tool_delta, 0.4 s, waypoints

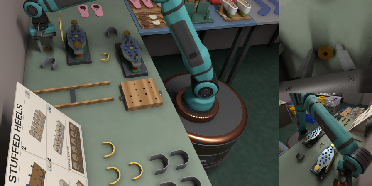R -420 737 990, 0 100 0, -90 0 -44, 45. Camera 1512, 5 72 69, 100 -7 0

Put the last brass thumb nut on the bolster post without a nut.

R500500500500500500468
